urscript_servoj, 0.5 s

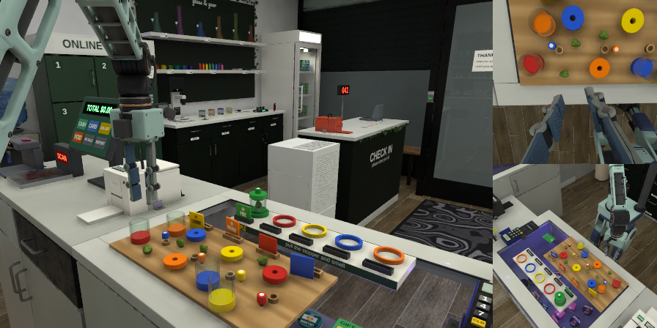R joints -8 24 36 96 -15 66 34, 419 287 176, -1 -1 -100, 26 -97 1, 35. Torso joints 432. Base. Camera 53 -353 420, 72 65 -25, 67 -74 -1
servoj([-0.1481, 0.4201, 0.6339, 1.6767, -0.2699, 1.1454, 0.5963])
rq_move(190)
set_torso([0.432])
set_base([0.000, 0.000, 0.0000])

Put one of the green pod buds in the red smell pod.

servoj([-0.2166, 0.6040, 0.6045, 1.7138, -0.4087, 0.9544, 0.5799])
